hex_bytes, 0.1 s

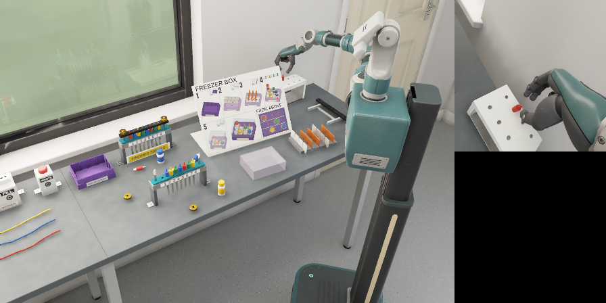R 282 1002 1976, -7 100 4, -90 -8 43, 25, tips 15 27 124, 24 67 125, 7 67 125, -10 40 66, -22 39 59. Base. Camera 1163, 0 61 80, 100 -1 0

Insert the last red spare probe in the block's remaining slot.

8057FA821800800800BC9800800800800800800800800800800800800800800800800800800
